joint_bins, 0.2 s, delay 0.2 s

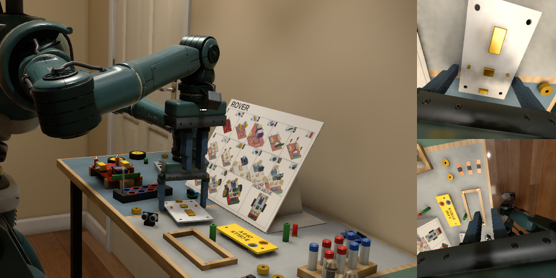R joints 116 102 -103 128 -86 103 -68, 279 -420 221, 0 0 -100, -100 -10 0, 19. L joints 67 -4 -90 70 -112 84 158, 424 -98 17, 0 0 -100, -99 15 0, 104. Torso joints 407. Base. Camera -180 -1287 471, 48 85 -20, 87 -48 5

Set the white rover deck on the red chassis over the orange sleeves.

128 128 128 128 128 128 128 45 128 129 128 129 128 127 128 194 128 128 128 128
